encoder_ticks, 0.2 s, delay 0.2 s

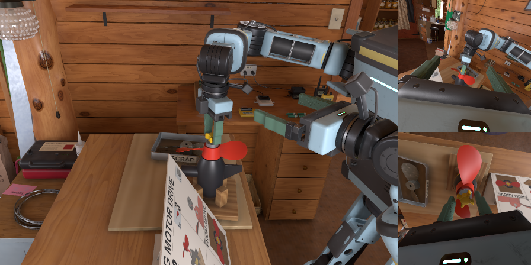R joints 111 37 -93 97 97 -92 49, 481 -175 241, -1 0 -100, -19 98 0, 46. L joints 53 30 -18 132 -106 58 2, 418 63 428, 41 -91 -7, -91 -41 2, 110. Torso joints 497. Camera 679 519 658, -20 -85 -49, -98 21 3
3307,2464,992,3150,3152,1005,2611,46,2655,2394,1841,3553,847,2708,2070,110,497

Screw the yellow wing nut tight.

3302,2464,1008,3150,3149,994,2023,46,2661,2393,1842,3555,846,2710,2073,110,496
